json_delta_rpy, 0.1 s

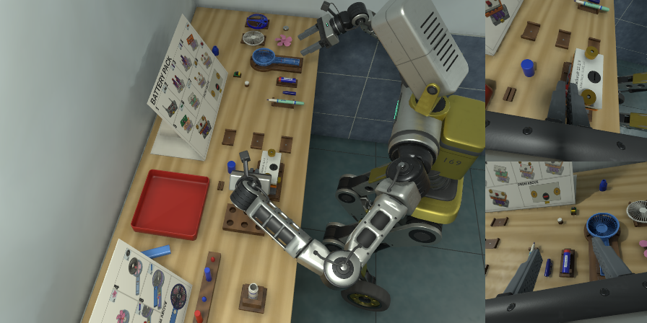R 458 -300 171, 76 31 -57, 38 -93 0, 72. L 454 245 128, 14 -75 -65, -98 -18 0, 4. Base. Camera 232 919 1224, 20 -53 -83, -94 -34 -1

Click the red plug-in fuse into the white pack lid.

{"left": {"position": {"x": -14.5, "y": -1.7, "z": 2.0}, "grip": 0.00}}
